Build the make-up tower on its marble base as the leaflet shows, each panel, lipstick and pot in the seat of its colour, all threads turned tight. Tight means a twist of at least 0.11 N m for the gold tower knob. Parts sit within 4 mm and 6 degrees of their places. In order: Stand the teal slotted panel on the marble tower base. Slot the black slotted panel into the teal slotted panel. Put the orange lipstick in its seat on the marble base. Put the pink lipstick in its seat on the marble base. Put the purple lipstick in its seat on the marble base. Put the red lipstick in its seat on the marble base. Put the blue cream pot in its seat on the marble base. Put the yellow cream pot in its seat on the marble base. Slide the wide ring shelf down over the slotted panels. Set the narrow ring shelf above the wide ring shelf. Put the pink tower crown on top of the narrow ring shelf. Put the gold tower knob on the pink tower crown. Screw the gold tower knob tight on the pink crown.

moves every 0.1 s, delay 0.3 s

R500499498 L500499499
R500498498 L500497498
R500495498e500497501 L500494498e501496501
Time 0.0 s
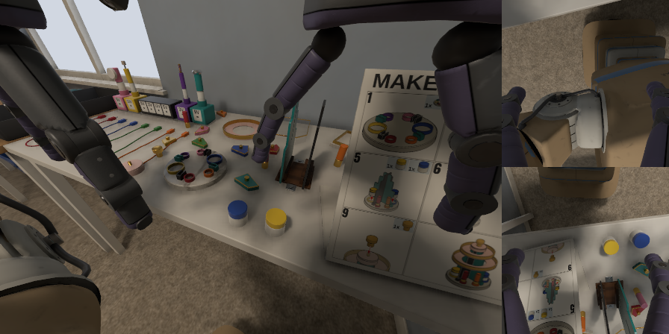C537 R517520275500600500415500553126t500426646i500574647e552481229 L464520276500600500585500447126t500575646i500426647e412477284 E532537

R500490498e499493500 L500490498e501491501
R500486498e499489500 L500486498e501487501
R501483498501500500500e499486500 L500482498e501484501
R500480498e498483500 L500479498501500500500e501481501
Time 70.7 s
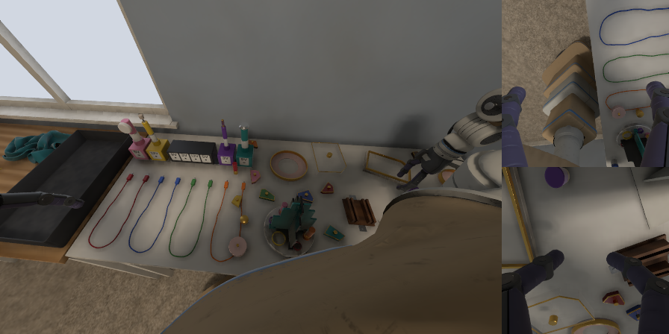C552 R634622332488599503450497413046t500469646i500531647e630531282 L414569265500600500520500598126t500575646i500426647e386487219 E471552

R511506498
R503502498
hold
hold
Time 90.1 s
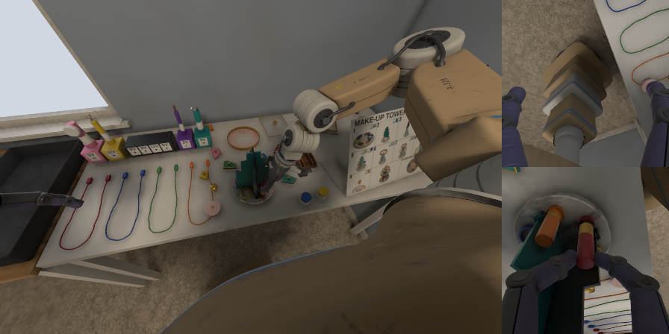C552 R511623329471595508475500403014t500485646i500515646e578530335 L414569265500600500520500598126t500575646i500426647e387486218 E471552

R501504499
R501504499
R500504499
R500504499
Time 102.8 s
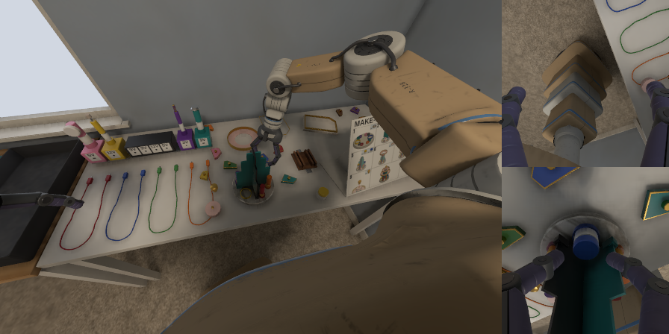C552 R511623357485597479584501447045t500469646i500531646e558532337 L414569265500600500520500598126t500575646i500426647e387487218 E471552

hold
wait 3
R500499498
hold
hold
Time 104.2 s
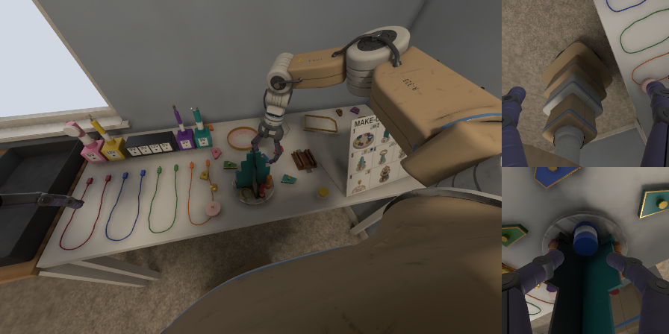C552 R512620358485597479584501445048t500467646i500532646e558530337 L414569265500600500520500598126t500575646i500426647e387487218 E471552

R529468484502535496500e544479490
R540487479501535497500
R545505476500531498500
R546516477500527498500
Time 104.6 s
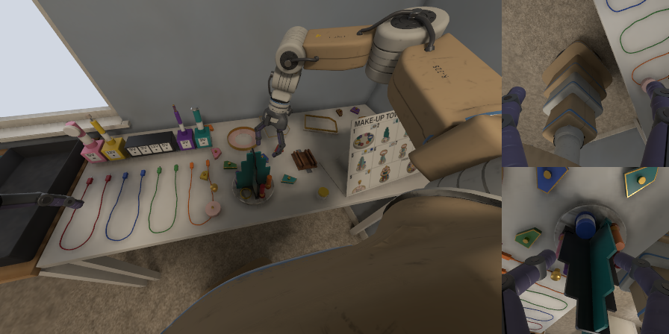C552 R514606356484598485564499423063t500460646i500539646e568522335 L414569265500600500520500598126t500575646i500426647e387487218 E471552

R545520477500525499500
R544520477500525500500
R545520476500525500500
R544520476500524501500
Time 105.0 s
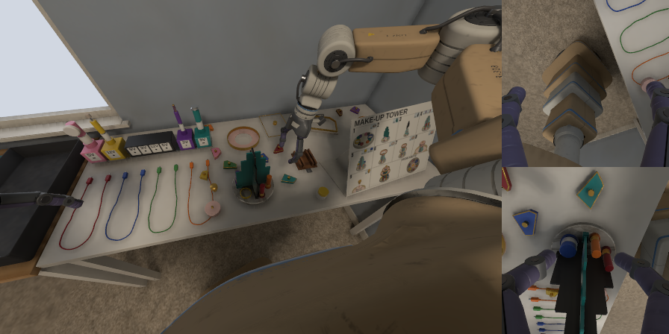C552 R532605348483598496523500403063t500460646i500540646e591523329 L414569265500600500520500598126t500575646i500426647e386486218 E471552

R544520477501524501500
R545521477501524501500
R542521478500523502500
R533522482500518502500
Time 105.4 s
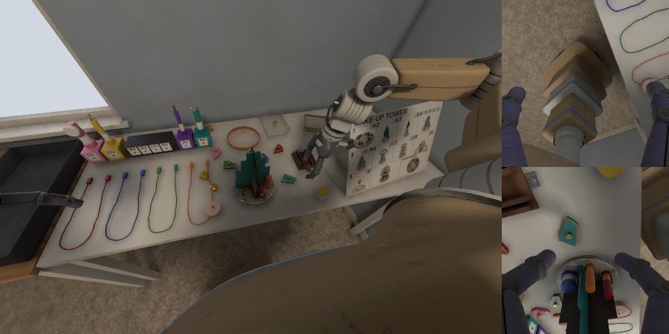C552 R550614340481598503488500401063t500460646i500540646e610531317 L414569265500600500520500598126t500575646i500426647e386487218 E471552

R520522489500511501500
R509517495
L499499499
hold
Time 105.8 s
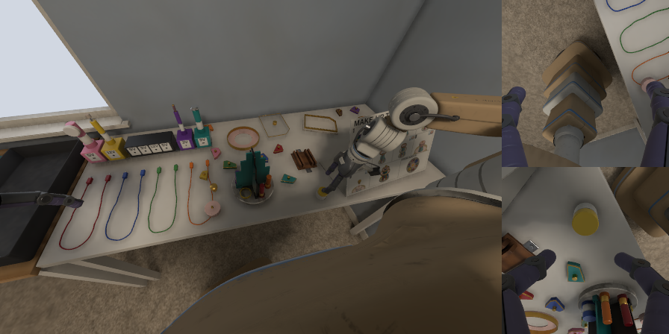C552 R567624332480598509457500410063t500460646i500540646e624538299 L414569265500600500520500598126t500575646i500426647e386487219 E471552

hold
hold
hold
R499499499
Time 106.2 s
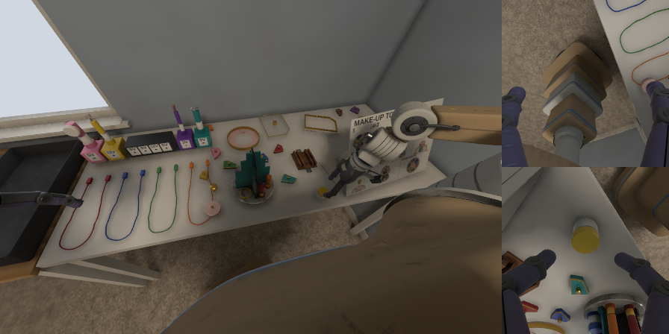C552 R570629331481598510454500411063t500460646i500540646e625538297 L414569265500600500520500598126t500575646i500426647e386487218 E471552

hold
R499498499
hold
R499498499
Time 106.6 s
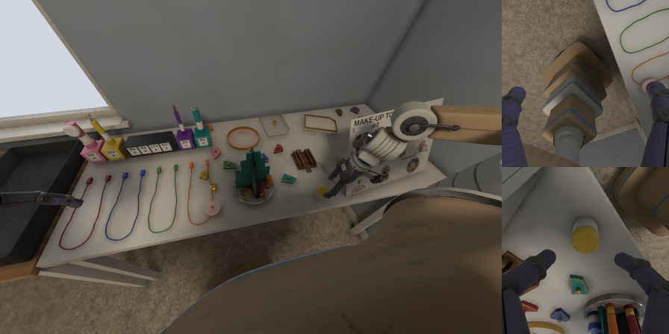C552 R569629331480598510454500411063t500460646i500540646e625538297 L414568265500600500520500598126t500575646i500426647e386487218 E471552

hold
R500500499t500505500i500495500
R500505499
R500511499501501500500t500505500i500495500
R500516499t500505500i500495500
R500518499t500505500i500495500
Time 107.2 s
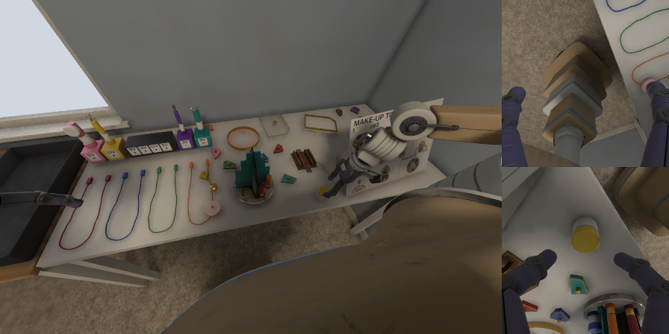C552 R569629331480598510454500411059t500462646i500538646e624538298 L414568265500600500520500598126t500575646i500426647e386487218 E471552

R500517499t500505500i500495500
R500515498t500505500i500495500
R499508499t500504500i500495500
Rt500504500i500495500
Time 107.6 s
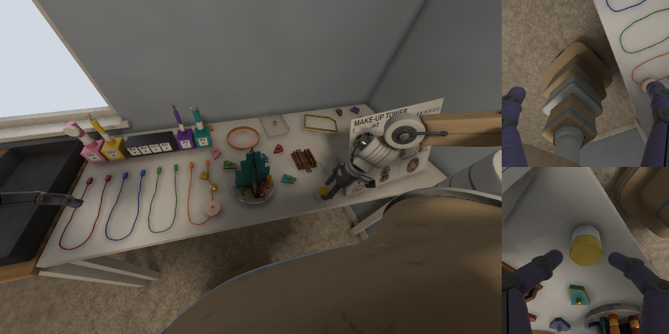C552 R569637331481598510453500412047t500468646i500532646e623538300 L414568265500600500520500598126t500575646i500426647e386486218 E471552

Rt500504500i500495500
Rt500504500i500495500
Rt500501500i500499500
Rt500505499i500492498
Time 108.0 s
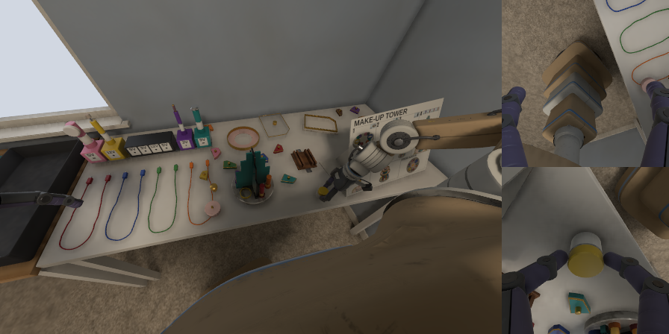C552 R569640331481598511453500412037t500474646i500527647e622538302 L414568265500600500520500598126t500575646i500426647e386486218 E471552

R500497498t500510497i500484495
R498487498500501500500t500513496i500480493
R493477497499503500500
R478477491497511499500t500514496i500481494
R461482485495520499500
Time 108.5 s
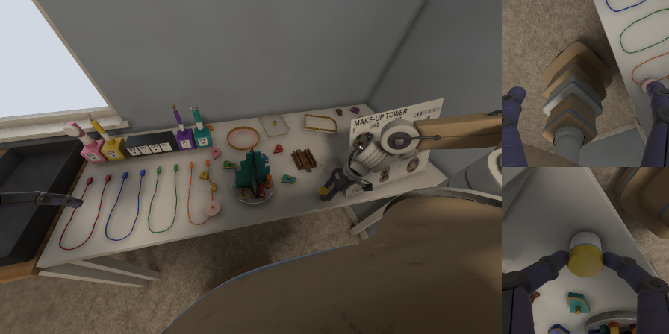C552 R569639331481598511453500412032t500475646i500524646e622538302 L414568265500600500520500598126t500575646i500426647e386487218 E471552

R449486482493525498500
R446490481493527498500
R445491480494529498500
R445491480494529498500
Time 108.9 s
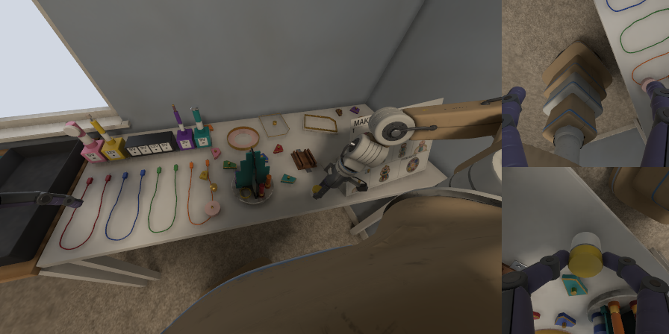C552 R558631327483598509436497423031t500476646i500524646e618537308 L414568265500600500520500598126t500575646i500426647e386487219 E471552

R445491479494530498500
R445492480495529498500e416491527
R446492479495529498500
R446491480496529497500
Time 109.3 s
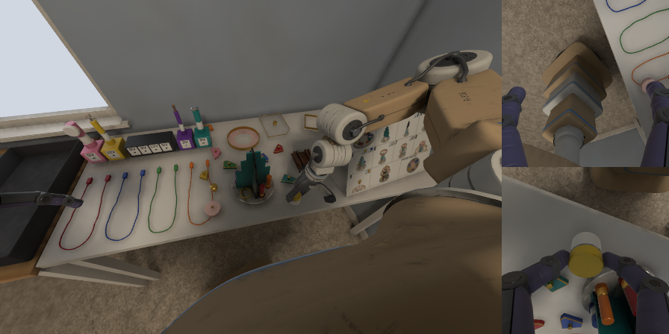C552 R536628319490599506411494454031t500476646i500524646e592536330 L414568265500600500520500598126t500575646i500426647e386486218 E471552

R445492483497530497500e424487496 Le499501501
R444493489499532496500e429485489
R447494504504533495500e434484482
R453497518509533495500e442488478
